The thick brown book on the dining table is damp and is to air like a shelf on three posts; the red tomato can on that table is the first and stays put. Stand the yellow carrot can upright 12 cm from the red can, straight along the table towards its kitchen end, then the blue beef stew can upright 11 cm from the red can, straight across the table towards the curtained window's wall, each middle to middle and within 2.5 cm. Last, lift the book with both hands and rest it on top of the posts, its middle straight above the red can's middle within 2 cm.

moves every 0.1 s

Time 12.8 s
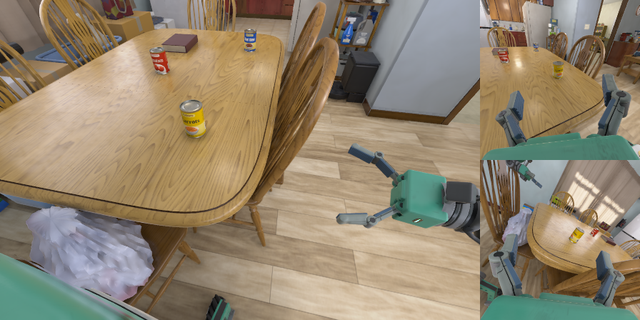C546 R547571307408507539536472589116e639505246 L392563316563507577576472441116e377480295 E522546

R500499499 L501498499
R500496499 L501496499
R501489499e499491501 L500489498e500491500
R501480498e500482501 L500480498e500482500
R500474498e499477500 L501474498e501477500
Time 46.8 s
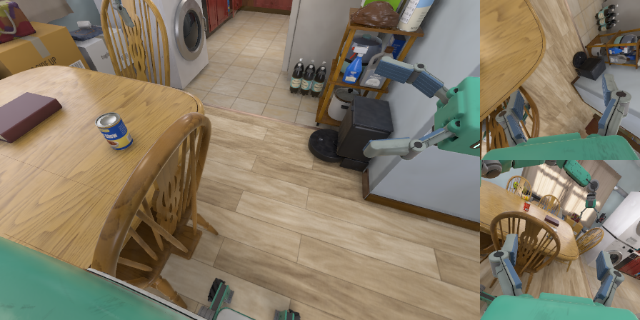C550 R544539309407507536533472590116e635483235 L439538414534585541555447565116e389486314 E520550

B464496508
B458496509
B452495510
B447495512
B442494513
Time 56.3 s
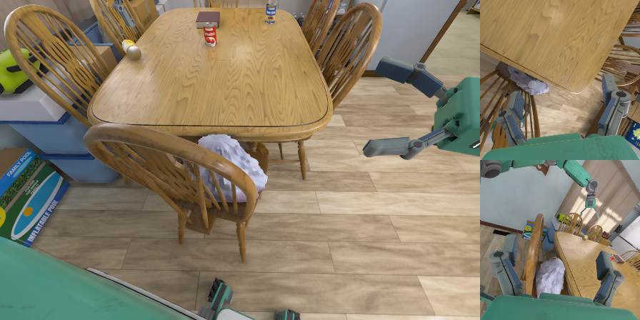C550 R544539309407507537533472590116e638484236 L439538414534585541555447565116e391486312 E520550

B483562483
B484558484
B485555485
B486550486
B487545488
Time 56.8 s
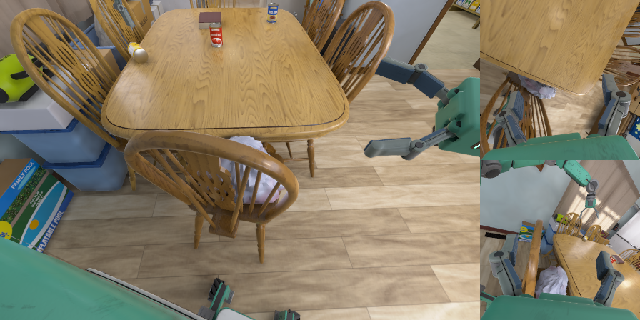C550 R544539309407507537533472590116e638484235 L440538414534585541555447565116e391486312 E520550

B489540489
B490534490
B492528492
B494522494
B496516496
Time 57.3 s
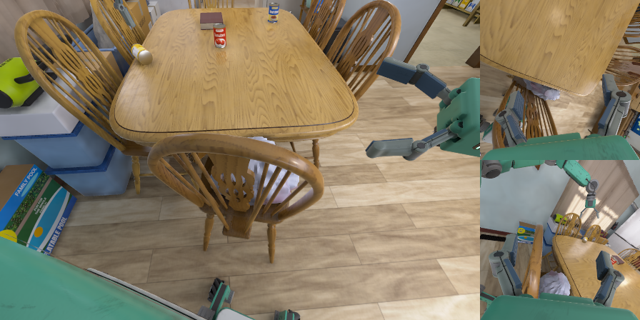C550 R545539309407507537533472590116e637484234 L440538414534585541555447565116e391486313 E520550

B497510498
B499504499
B498504498
B496510495
B494518492
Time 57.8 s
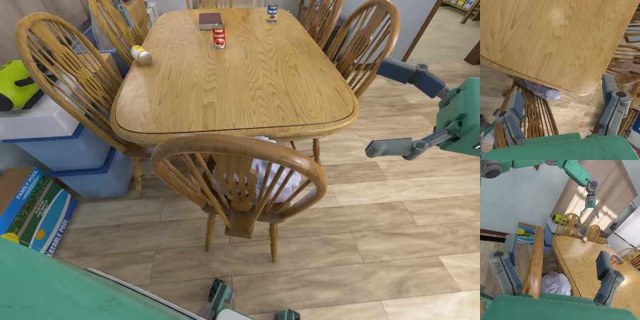C550 R544540309407506537533472590116e634484235 L440537414533585541555447564116e387486313 E520550

B493526489
B490533486
B488539483
B487543480
B485548478
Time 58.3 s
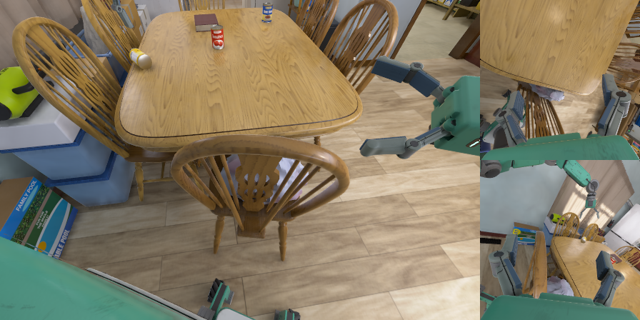C550 R543539309407507536533472590116e633483236 L438538414534585541555447565116e386487314 E520550

B484552476
B483556474
B482560473
B480564472
B480567470
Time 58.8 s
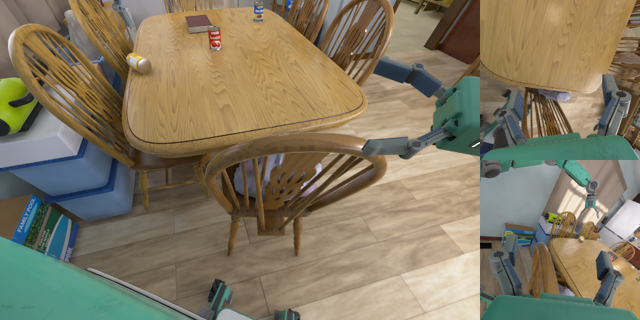C550 R543539309407507537533472590116e633484235 L439537414534585541555447565116e387486314 E520550

B479569469
B479569469
B479569469
B480569469
B480568470
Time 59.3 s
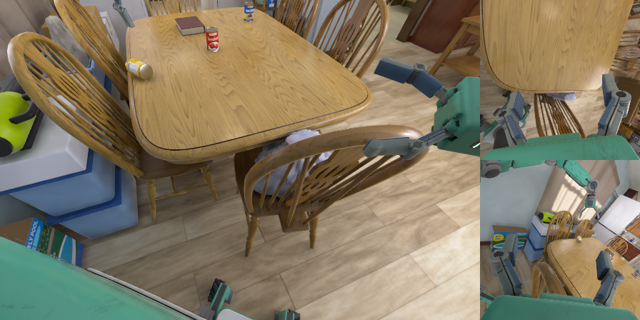C550 R544539309407507537533472590116e638484236 L439538414534585541555447565116e391486312 E520550

B480565471
B481563472
B482560473
B483556475
B484552477
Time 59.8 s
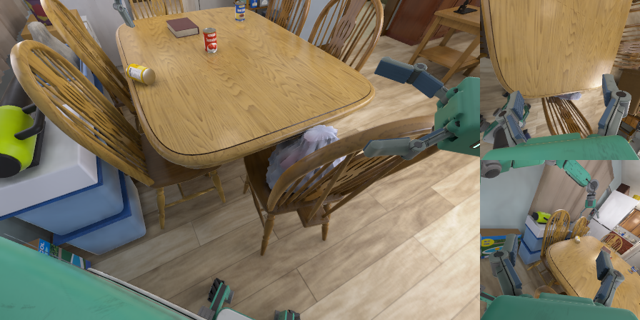C550 R544539309407507537533472590116e635484235 L440538414534585541555447565116e389486313 E520550

B486547479
B487541481
B489535484
B491529487
B493523490
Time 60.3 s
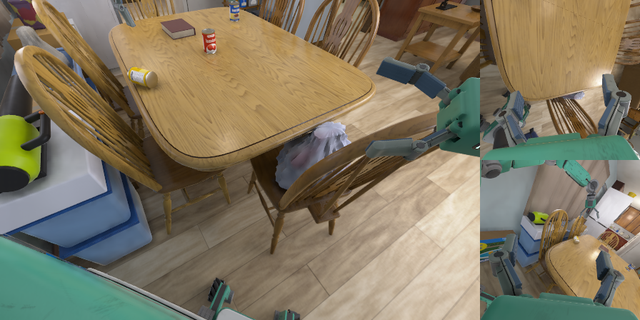C550 R545539309407507537533472590116e638484234 L440538414534585541555447565116e391486312 E520550

B495516493
B497509496
hold
hold
hold
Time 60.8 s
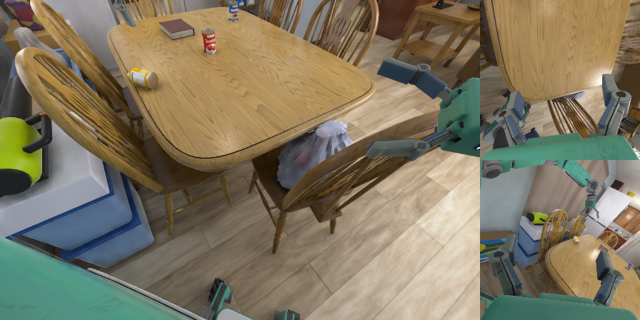C550 R545539309407507537533472590116e636484234 L440538414534585541555447565116e389486313 E520550

hold
hold
hold
hold
hold
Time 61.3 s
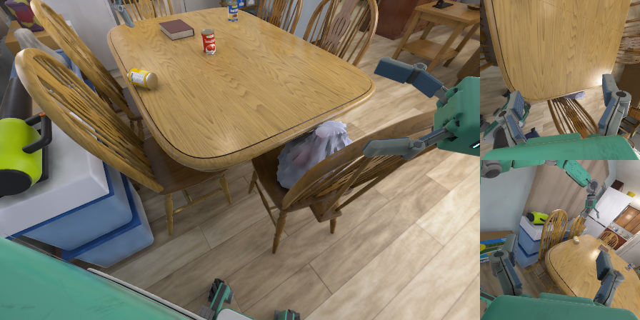C550 R544539309407507536533472590116e635484235 L439538414534585541555447565116e388486313 E520550

hold
hold
B502501502
B508506508
B519513519
B529522530
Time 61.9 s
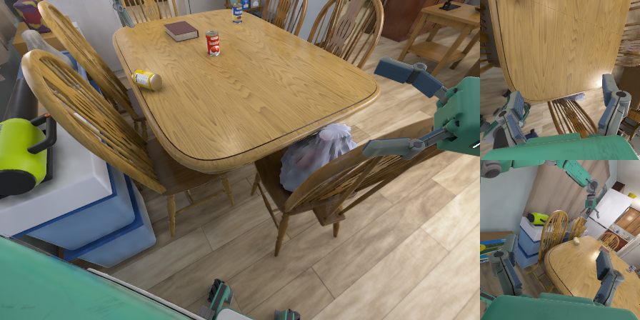C550 R544539309407507537533472590116e633484237 L439536414533585541555447564116e387486315 E520550

B538529539
B545534546
B549537550
B550538552
B548536551
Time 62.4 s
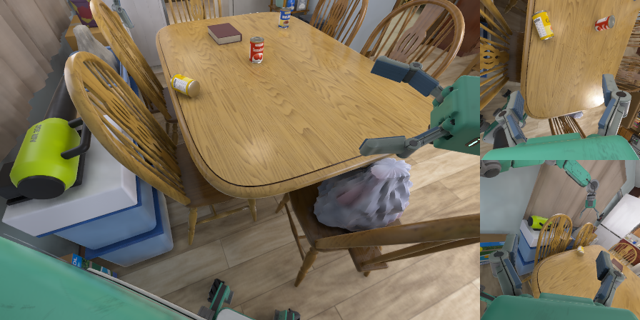C550 R543540309407507536533472590116e633483235 L438538415534585541555447565116e387487313 E520550

B545532547
B539528540
B530522532
B520514522
B509506510
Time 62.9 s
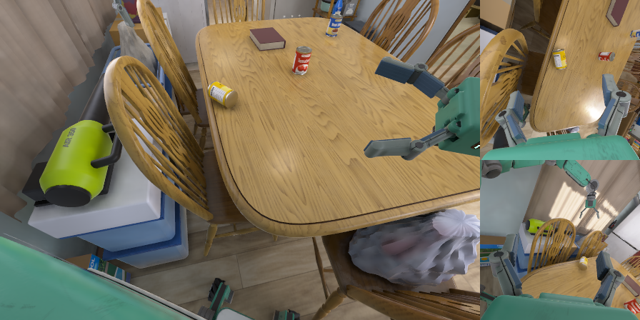C550 R544539308407508536533472590116e636483233 L440539414534585540555447565116e390486311 E520550

B508503496
B518505482
B534509470
B546512460
B552514454
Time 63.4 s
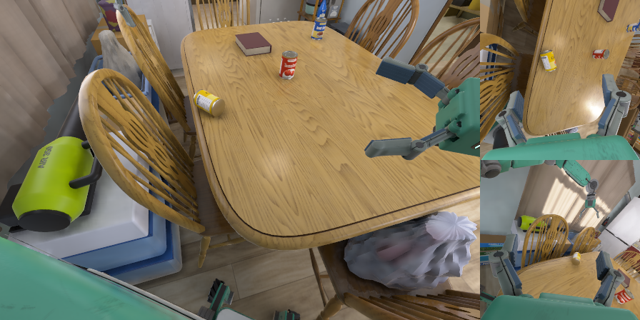C550 R544539309407507537534472590116e634484236 L440537415534585541555447564116e388486314 E520550

B553514454
B548513458
B538509466
B523505478
hold
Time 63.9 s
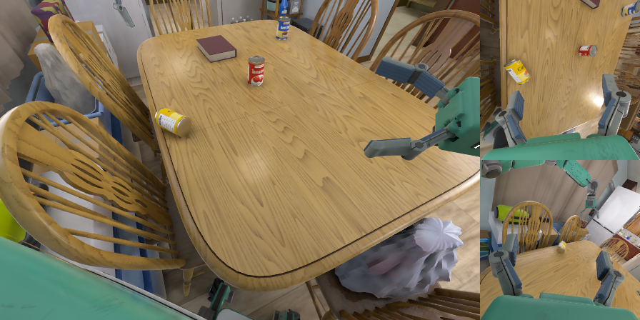C550 R544540308407507536533472590116e636483232 L440539414534585540555448565116e389486311 E520550

hold
hold
hold
hold
hold
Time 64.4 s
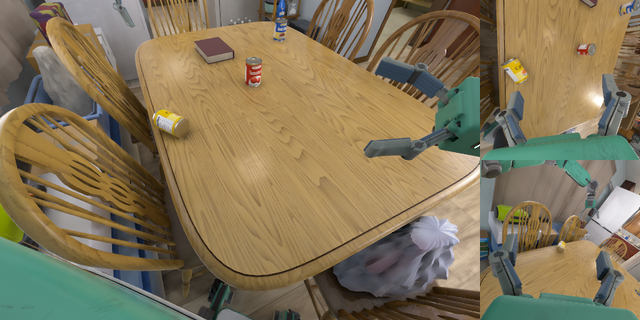C550 R544539309407507536533472590116e634484235 L439538414534585541555447565116e388486313 E520550

hold
hold
hold
hold
L500503497498500500500
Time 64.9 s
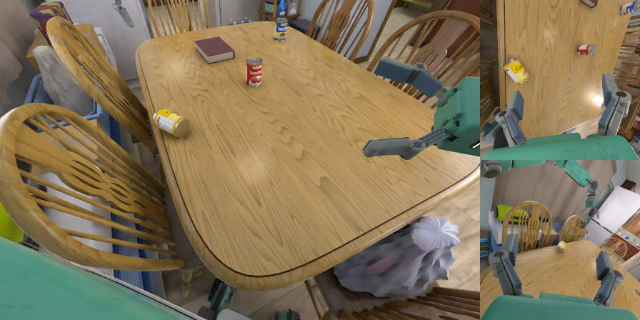C550 R544539309407507536533472590116e635484235 L439538414534585541555447565116e388486313 E520550

L498509495496500501500
L495519494492499501500
L494527493489498501500
L492535491486498502500
L491540489484499502500
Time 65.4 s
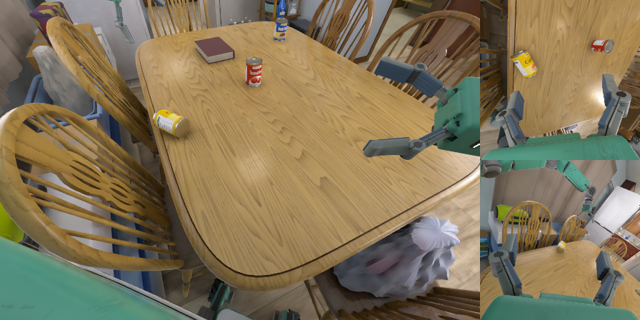C550 R544539309407507537533472590116e635484235 L436550411532591526554460574116e390490317 E520550

L491542488483498502500
L491542489483498502500
L491541489483498502500e511529521
L491542489483498502500e512532521
L491542490485499502500e511534519
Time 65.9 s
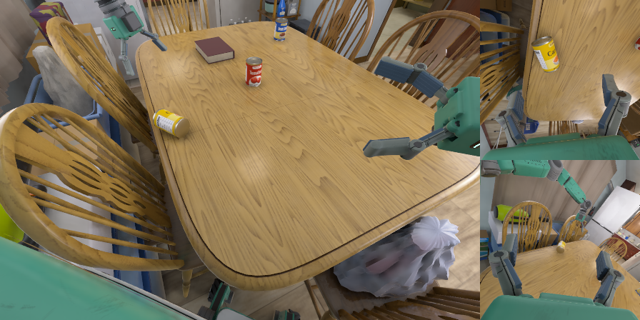C550 R544539309407507537533472590116e635484235 L431574406528596497552487584116e394504327 E520550

L493541491488499502500e509534516
L495541493492499502500
L498540495496499501500
L500536497
L500530498500500500500
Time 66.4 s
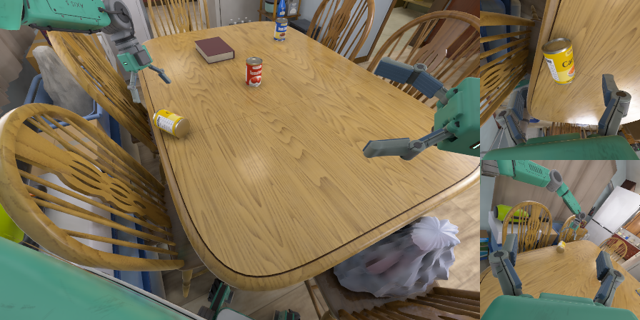C550 R544540309407507537533472590116e635484234 L429597404526595484551500586116e397518333 E520550

L501520498e503519505
L501512499e501515502
L500504499
L500499498
hold
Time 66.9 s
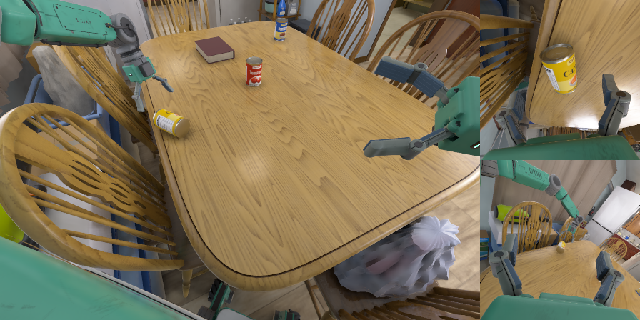C550 R544539309407507536533472590116e635484234 L429604404526595484552500586116e397523334 E520550

hold
L501501499
L502505499
L503510499
L503515499
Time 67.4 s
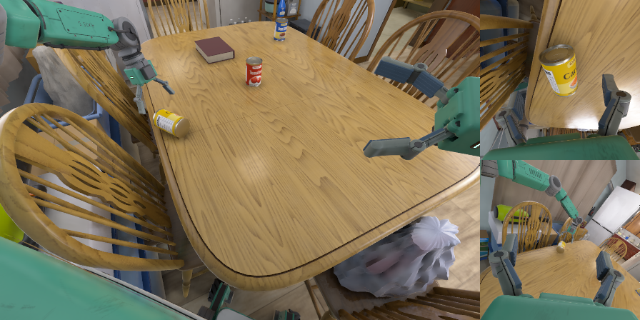C550 R544539309407507537533472590116e635484234 L429607404526595484552500586116e398525334 E520550

L504520498
L505522497
L506521496
L506520496
L506518496
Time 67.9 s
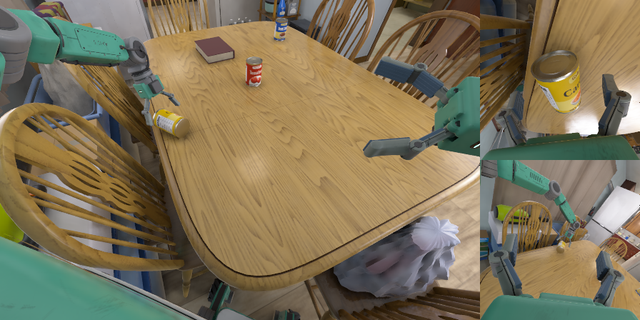C550 R544539309407507537533472590116e635484234 L432620403526595484552500586116e400531336 E520550

L505516496
L504513496
L503509496
L503505497
L502502497
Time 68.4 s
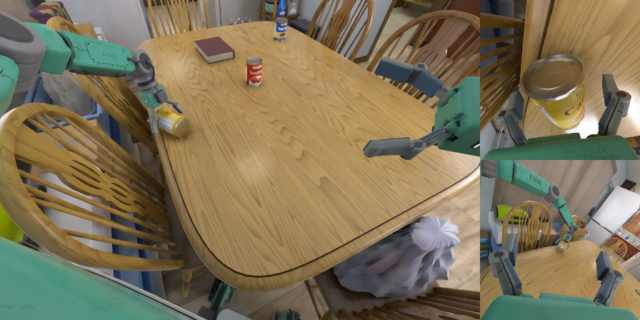C550 R544539309407507536533472590116e635484234 L434627402526595484552500586116e402535337 E520550

hold
hold
L500498499500500500460
L500498499500500500460
L501498498501500500460
hold
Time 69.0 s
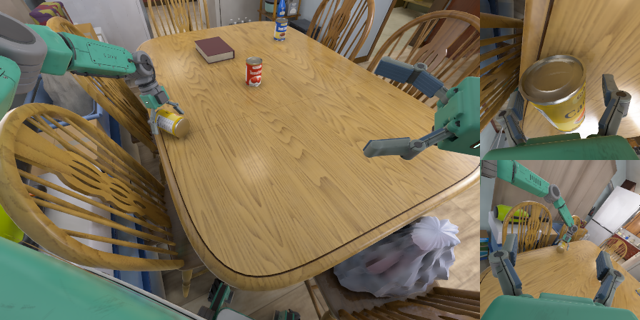C550 R544539309407507536533472590116e635484234 L434628402526595484552500586116e402535337 E520550

hold
L500498499500500500460
L500498499500500500460
L501498499500500500460
L501497498500500500460
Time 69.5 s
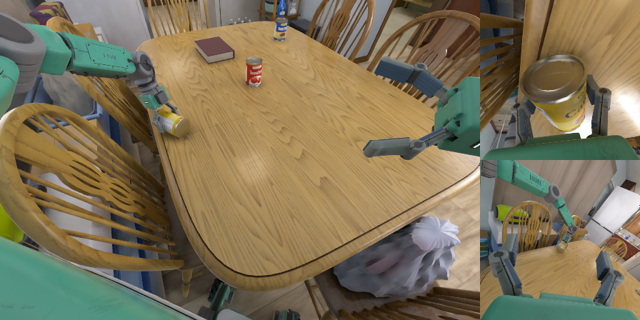C550 R544539309407507536533472590116e635484234 L434628402527595484552500586076e402535337 E520550

L501498498500500500460
hold
hold
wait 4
L500495499
L501492499
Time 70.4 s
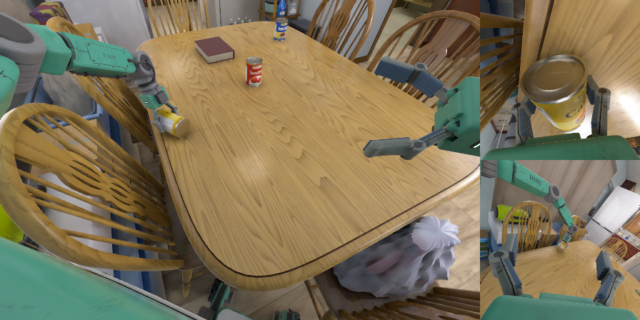C550 R544539309407507536533472590116e635483234 L434627402526595484552500586074e402535337 E520550

L504488500
L509484502
L516482505
L522480508
L524483509e520507506
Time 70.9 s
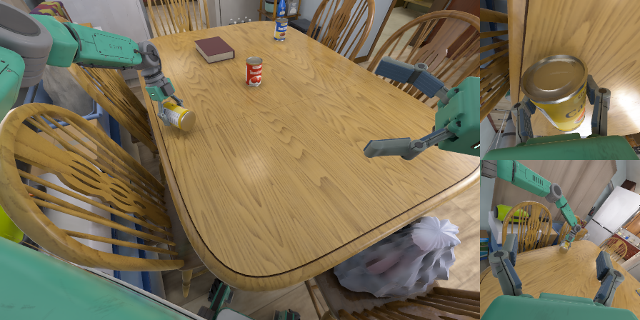C550 R544539309407507536533472590116e635483234 L440622404526595484552500586074e406533338 E520550

L522487509
L516492505
L511493502
L505494500
hold
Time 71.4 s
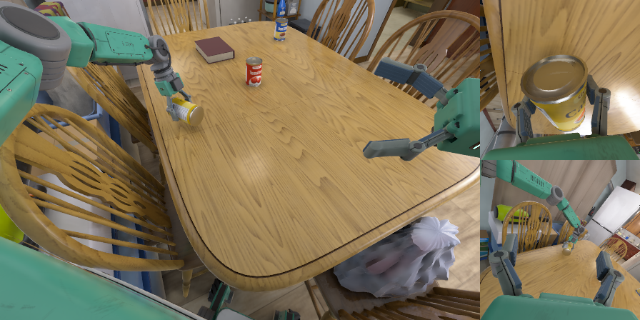C550 R544540309407507536533472590116e635484234 L447619408526595484552500586074e412535339 E520550

L500496498
hold
hold
L503495498501501501500
L506494499502503503500
L512492501504505505500
